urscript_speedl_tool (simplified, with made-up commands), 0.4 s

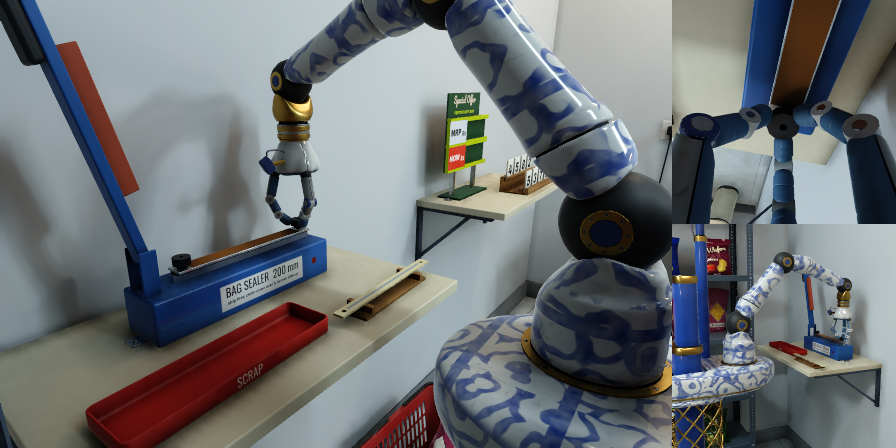R -78 233 821, 0 100 -1, -56 1 83, 21, tips 0 -20 146, 16 8 145, -16 9 145. Base. Camera 1194, 0 29 96, 100 1 0

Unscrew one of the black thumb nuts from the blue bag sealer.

speedl(in_tool([-0.003, -0.001, 0.002, -0.01, -0.01, -2.09]), a=5)
rq_move(243)
set_thumb([0.000, 0.000, 0.000])
set_index([0.000, 0.000, 0.000])
set_middle([-0.002, 0.001, 0.004])
set_base([0.000, 0.000, 0.000])
